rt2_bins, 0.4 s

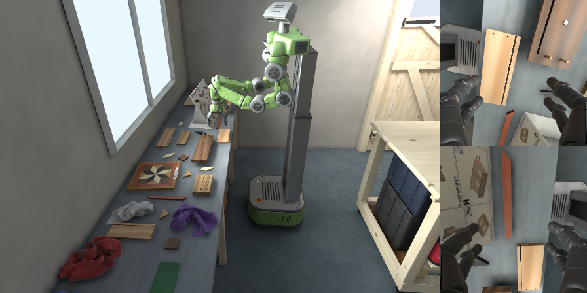R 460 -101 926, -1 3 -100, -100 2 1, 104, tips 19 -60 147, 18 60 147, -18 60 147, -18 -60 147. L 456 91 935, 0 0 -100, 98 19 0, 100, tips 18 58 147, 18 -58 147, -18 -58 147, -18 58 147. Base. Camera 221 1730 1729, 12 -85 -51, -99 -11 -5

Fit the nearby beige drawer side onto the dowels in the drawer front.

0 128 128 128 128 128 128 44 128 128 128 128 128 128 128 128 128 128 128 128 102 91 120 128 127 99 52 128 128 128 128 128 128 128 128 128 128 128 128 128 128 128
